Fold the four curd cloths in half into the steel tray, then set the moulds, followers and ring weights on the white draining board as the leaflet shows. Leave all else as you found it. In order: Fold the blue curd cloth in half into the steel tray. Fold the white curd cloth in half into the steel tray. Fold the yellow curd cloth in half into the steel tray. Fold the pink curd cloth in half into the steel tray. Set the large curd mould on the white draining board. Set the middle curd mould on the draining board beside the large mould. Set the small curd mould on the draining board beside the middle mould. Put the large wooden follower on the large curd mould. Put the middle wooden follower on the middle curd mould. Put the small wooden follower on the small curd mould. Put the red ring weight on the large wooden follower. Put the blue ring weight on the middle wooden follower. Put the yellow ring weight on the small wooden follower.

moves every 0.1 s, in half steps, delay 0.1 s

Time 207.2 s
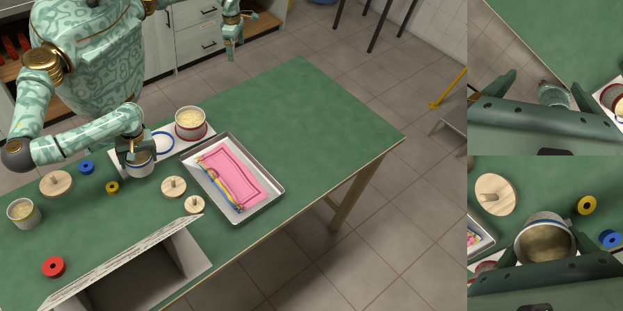C554 R435757424500600499406499465092e371705388 L515736545516599495467500406110e488705614

R517498570500506500500
R518498566502504499500
R521500563502504499500
R523500560500504500500
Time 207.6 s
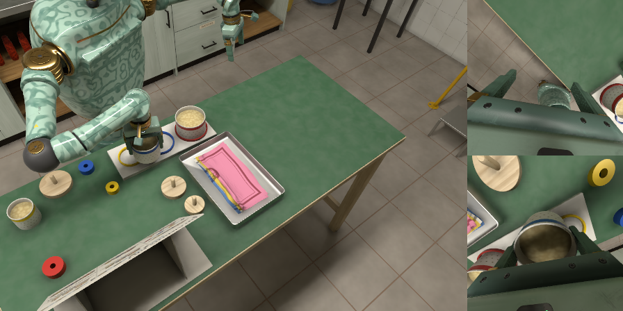C554 R439757438500600500405500469092e383708390 L515736546516599495467500406110e488705614

R523500552500504500500
R521500546
R518504541
R513508534499502498500
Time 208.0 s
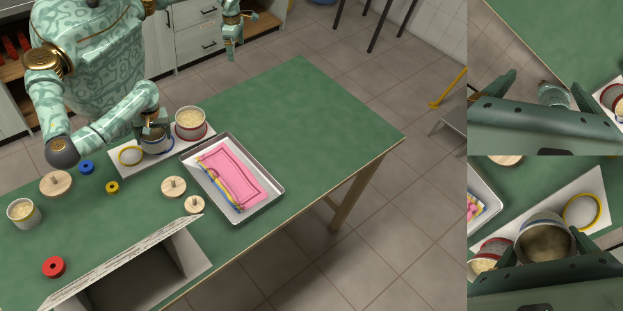C554 R444758449499600500404499471092e395710395 L515736546516599495467500406110e488705614

R511510526
R510510520
R506504513
hold
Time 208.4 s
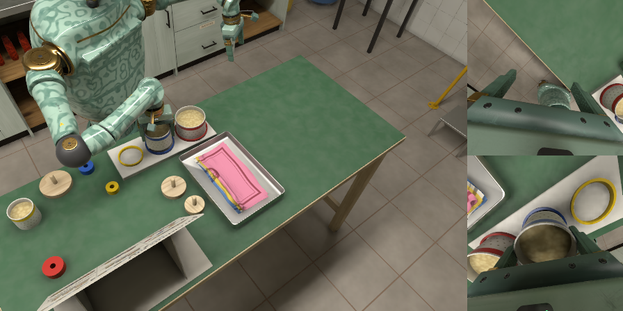C554 R446761454500600499404500472092e401713398 L515736546516599495467500406110e488705614

hold
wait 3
R498500501
R498502499502500501500
R498504499
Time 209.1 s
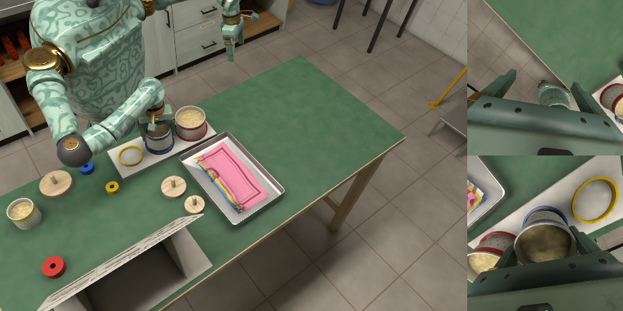C554 R446761454500600500404500472092e401713398 L515736546516599495467500406110e488705614

R500506500
R500506500
R500506500
R498504501
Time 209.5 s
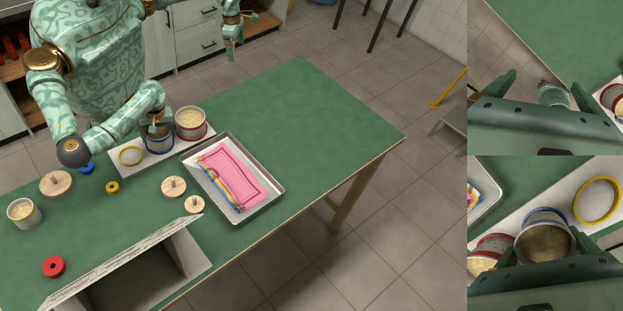C554 R446763454499600501404500472092e400714398 L515736546516599495467500406110e488705614

R498504501
R498502501
R498502501
R498502501e499510502
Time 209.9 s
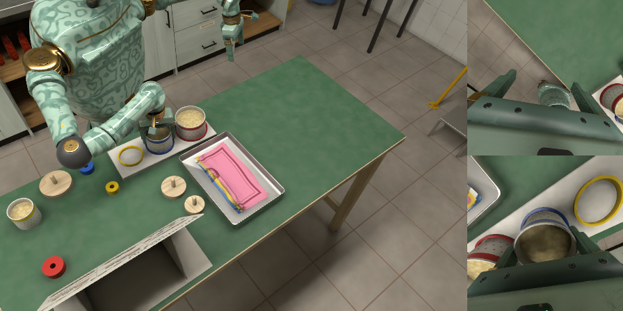C554 R446764454499600501404500472092e400715398 L515736546516599495467500406110e488705614

R500502500
R498496501500500500500
hold
R500496500
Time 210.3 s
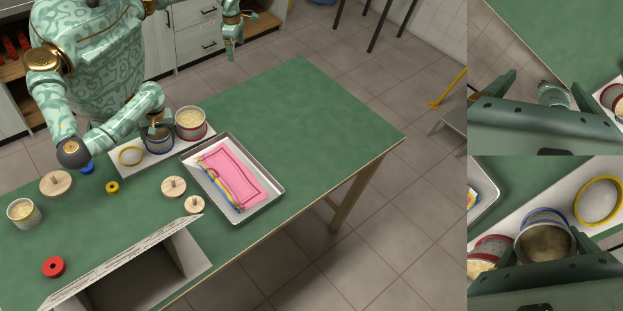C554 R446764454500600500404500472092e400716398 L515736546516599495467500406110e488705614

hold
hold
hold
R501500502500500500510
hold
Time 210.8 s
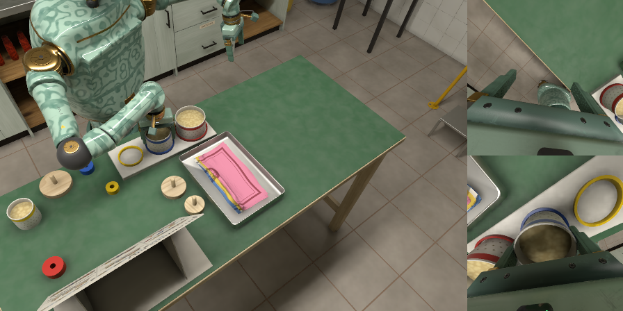C554 R446764454500600500404500472094e400716398 L515736546516599495467500406110e488705614

hold
R498498501
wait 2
R498490501
R500478500
R500470500
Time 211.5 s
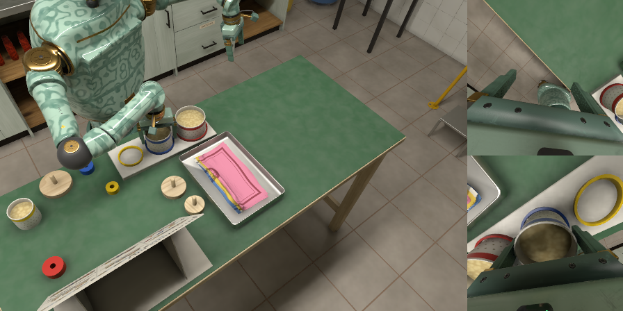C554 R446763454500600500404500472102e400715398 L515736546516599495467500406110e488705614

R498468501
R498462499
R497456497
R495456495
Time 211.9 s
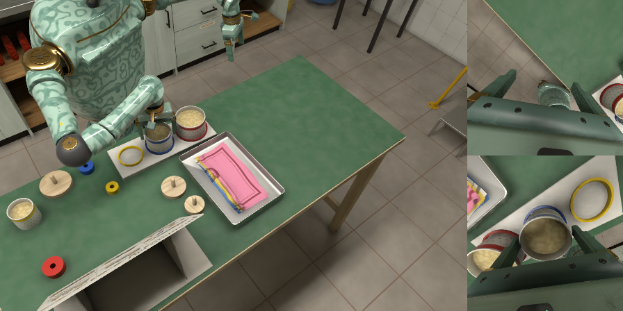C554 R446756454500600500404500472102e401710398 L515736546516599495467500406110e488705614

R490462492
R476470482
R465474470
R454480461498502501500
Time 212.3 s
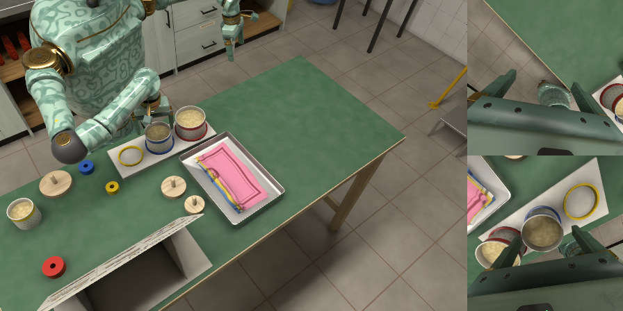C554 R444749452500600500404500472102e399706396 L515736546516599495467500406110e488705614

R448486456
R448492456500504500500
R446496455
R446500455500502500500
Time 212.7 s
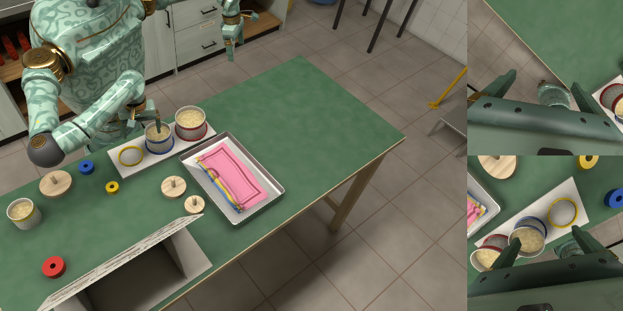C554 R434746443500600500404500473102e385704391 L515736546516599495467500406110e488705614

R444500455500502500500
R442500454501504502500
R441498450499504502500
R439498451
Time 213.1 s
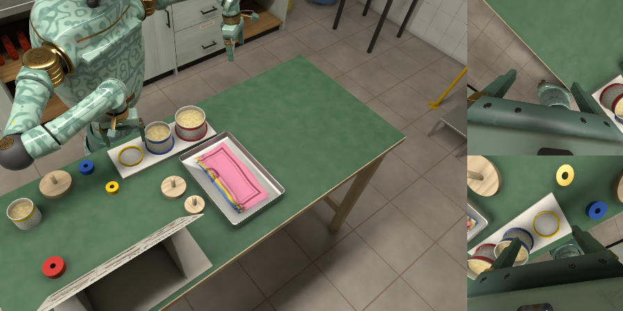C554 R422746433500600500403501475102e366702388 L515736546516599495467500406110e488705614

R439498451500504500497
R437500451500504500500
R436500449
R436498449498504501500
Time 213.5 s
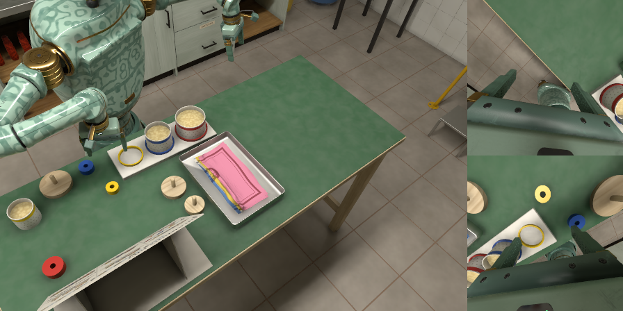C554 R409746423500600500403500478099e345699390 L515736546516599495467500406110e488705614

R438498449
R438500449501504502500
R438500449501504502500
R438500449500504500500
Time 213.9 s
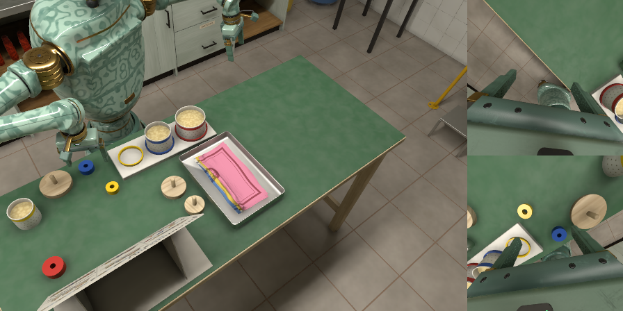C554 R396746412500600500402500480099e325696398 L515736546516599495467500406110e488705614

R439500451498504501500
R439502453498504501500
R441502452498504501500
R442504454501504502500e461492540
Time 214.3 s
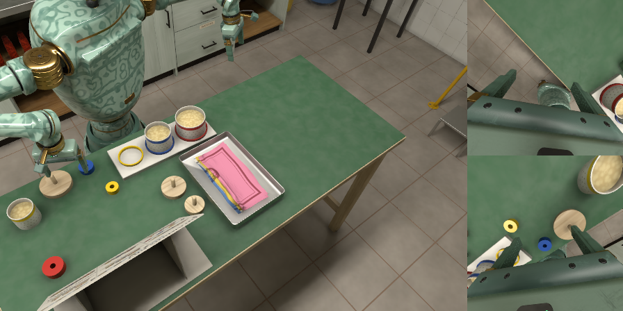C554 R383746401500600500402500482099e311692408 L515736546516599495467500406110e488705614

R444504455501504502500e466496536
R449504458500504500500
R451504459498504501500
R454504463498504501500
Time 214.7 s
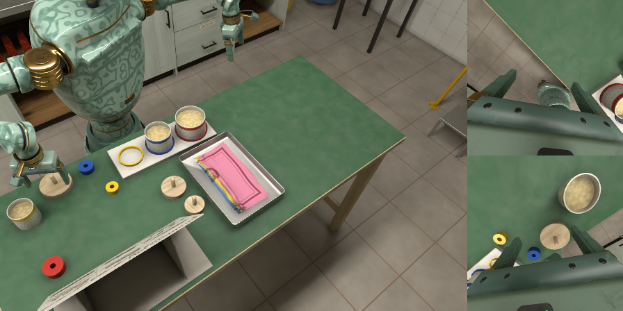C554 R370748391500600500401500486099e302690418 L515736545516599495467500406110e488705614

R455506465
R460506469500504500500
R463508471e491502513
R466510474e492504510
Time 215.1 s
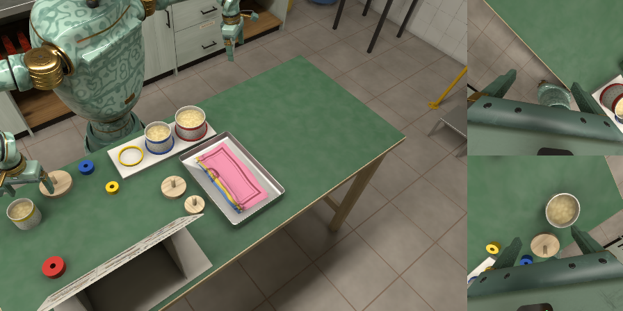C554 R362749384500600500401500488099e300688422 L515736546516599495467500406110e488705614

R471514477e494502508
R474518480e497502505
R476518482
R479516485
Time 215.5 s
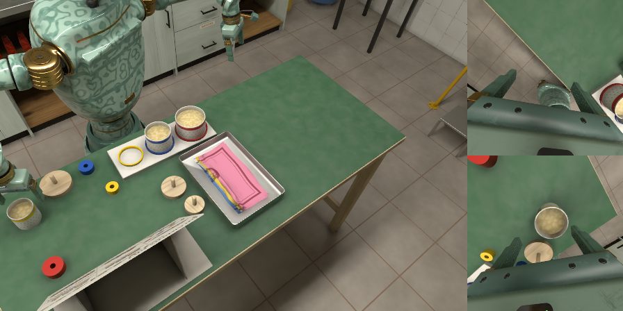C554 R356752379500600500401500488099e299689423 L515736546516599495467500406110e488705614

R484514486
R490508492
hold
hold
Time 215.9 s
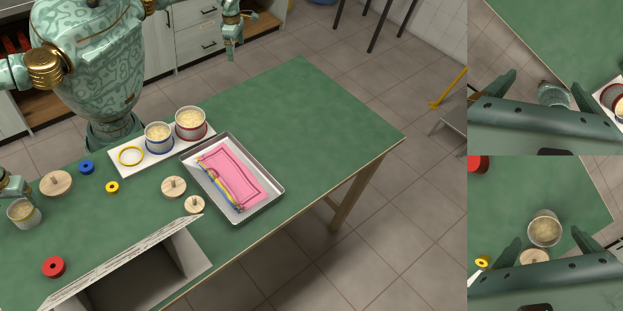C554 R353755376500600500401500488099e298689424 L515736545516599495467500406110e488705614

hold
hold
R500500500
R502500499
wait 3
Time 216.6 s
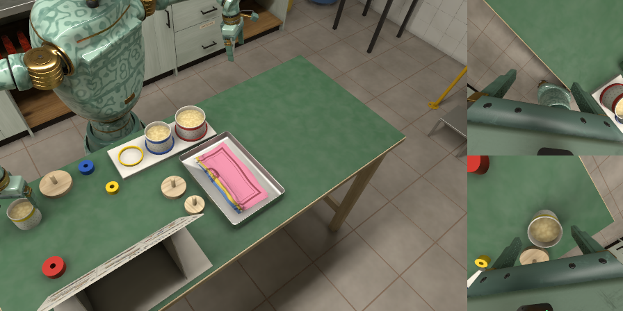C554 R353755376500600500401500488099e299689423 L515736546516599495467500406110e488705614

R500506500
R500514500500500500496
R500522500
R498528501
R498532501
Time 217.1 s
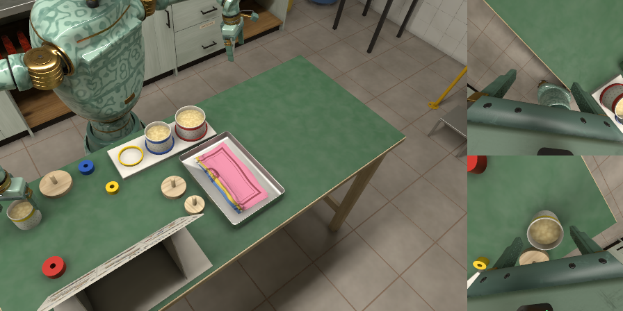C554 R353758376500600500401500488095e299690423 L515736546516599495467500406110e488705614

R501534502500500500496e501514496
R501532502e504514493
R500530500500500500497e501510496
R498524501e503506495
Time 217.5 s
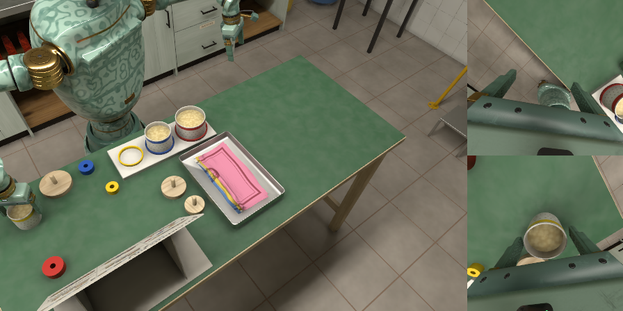C554 R353765376500600500401500488091e299692422 L515736546516599495467500406110e488705614

R500518500e501506498
hold
R500502500
hold
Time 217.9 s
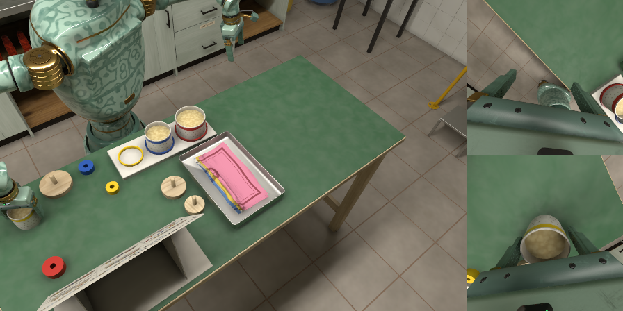C554 R353769376500600500401500488088e300693421 L515736546516599495467500406110e488705614

hold
hold
R498500501500500500493
hold
R500498500500500500494
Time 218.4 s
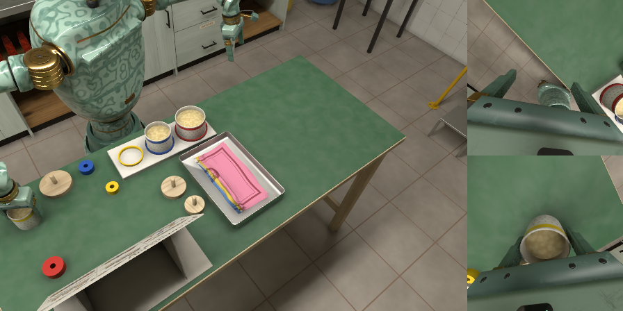C554 R353769376500600500401500488081e300693421 L515736546516599495467500406110e488705614

R500498500
hold
R501500502500500500493
hold
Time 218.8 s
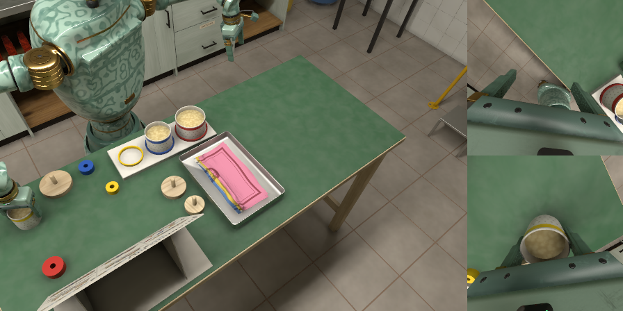C554 R353769376500600500401500488073e300693421 L515736546516599495467500406110e488705614

hold
hold
R500500500500500500493
R500500500500500500504
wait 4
R501488502
R501478502
R501470502
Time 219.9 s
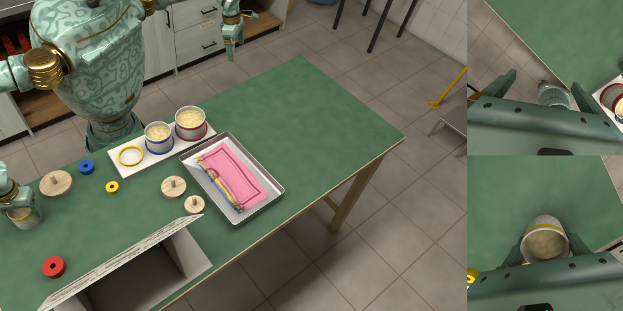C554 R353767376500600500401500488073e299692421 L515736545516599495467500406110e488705614

R503464503
R508462506501502502500
R513462511
R524462520500500500500e500500500
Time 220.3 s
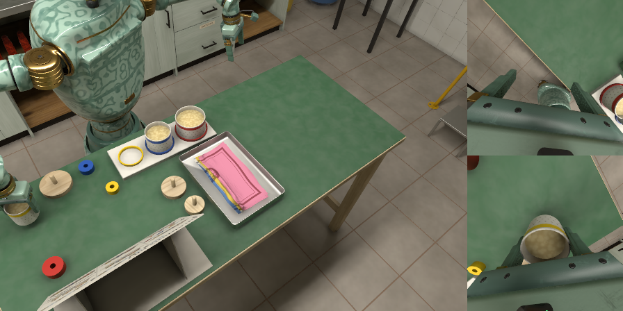C554 R354760377499600500401499489073e299690422 L515736546516599495467500406110e488705614

R532464526
R538472531
R538482533
R544488538
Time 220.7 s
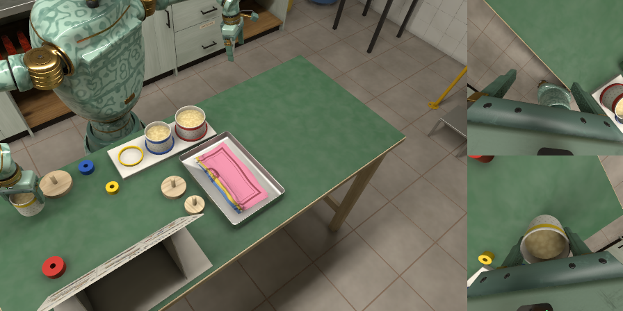C554 R360755382499600500401499489073e300690421 L515736546516599495467500406110e488705614

R546490539
R550492544e518512474
R552492546e521516471
R555494549e528514465
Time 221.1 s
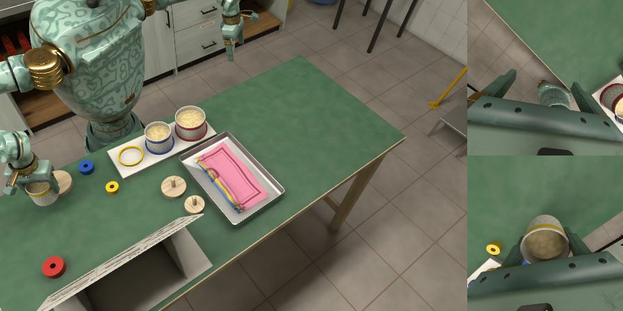C554 R370753390499600500401499489073e303691417 L515736546516599495467500406110e488705614

R556496551e534510464
R558494550e540512458
R558496550e548512456
R556496551e550514455
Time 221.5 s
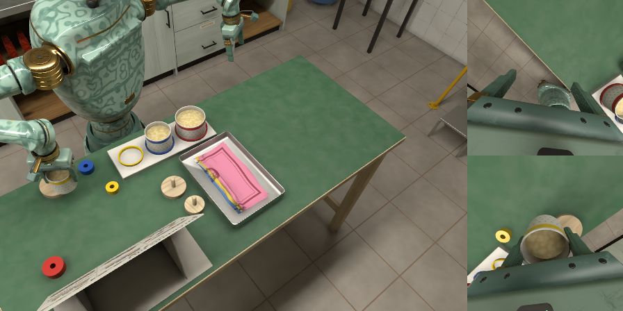C554 R383752402499600500401499489073e313694407 L515736546516599495467500406110e488705614

R557500555
R558498550
R556500551
R555500549
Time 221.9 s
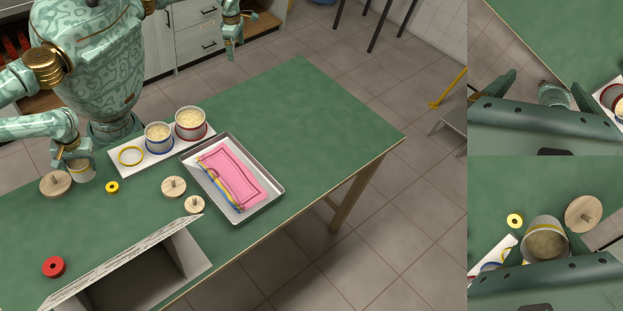C554 R394752411499600500401499489073e323696399 L515736546516599495467500406110e488705614

R553502548
R550504546
R548504547
R543502544
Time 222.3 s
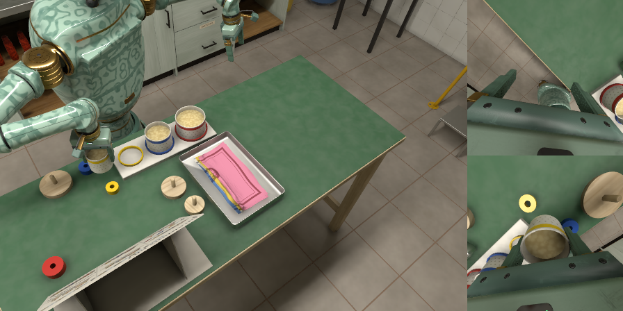C554 R405753421499600500401499489073e339699391 L515736546516599495467500406110e488705614

R543504542
R537504537
R536506534
R534508532
